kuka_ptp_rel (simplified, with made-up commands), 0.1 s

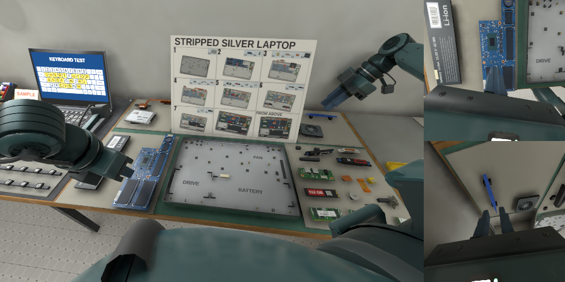R joints 87 77 -85 52 116 -90 91, 443 -586 66, 21 42 -88, -90 45 0, 22. L joints 103 43 -102 129 -99 67 -133, 387 87 63, 25 -23 -94, -66 -75 0, 0. Torso joints 256. Base. Head -20 46. Camera 105 -27 403, 66 -24 -72, -34 -94 0

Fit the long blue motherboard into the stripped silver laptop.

R: PTP_REL {A1 0.10, A2 -0.07, A3 0.06, A4 -0.15, A5 -0.09, A6 -0.16, A7 -0.01}
L: GRIP(0.4)
